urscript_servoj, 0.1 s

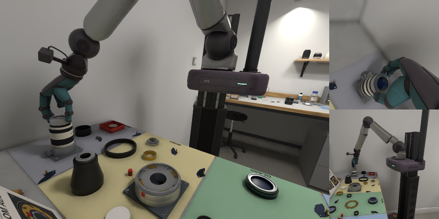R joints 32 54 -24 93 7 11 32, 399 -451 117, -1 12 -99, 14 -98 -12, 43, tips 19 18 125, 24 77 125, 6 76 124, -10 43 56, -22 42 51. Torso joints 782. Base. Camera 727 -28 281, -93 -26 -26, -28 96 6
servoj([0.5610, 0.9349, -0.4273, 1.6234, 0.1267, 0.1967, 0.5671])
rq_move(140)
set_thumb([0.019, 0.018, 0.125])
set_index([0.024, 0.077, 0.125])
set_middle([0.006, 0.076, 0.124])
set_ring([-0.010, 0.043, 0.056])
set_little([-0.022, 0.042, 0.051])
set_torso([0.782])
set_base([0.000, 0.000, 0.0000])

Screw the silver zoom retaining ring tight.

servoj([0.2689, 1.1452, -0.8070, 1.4576, 0.3158, 0.6306, 1.1830])
rq_move(178)
set_thumb([0.023, 0.060, 0.109])
set_index([0.021, 0.055, 0.120])
set_middle([0.006, 0.055, 0.118])
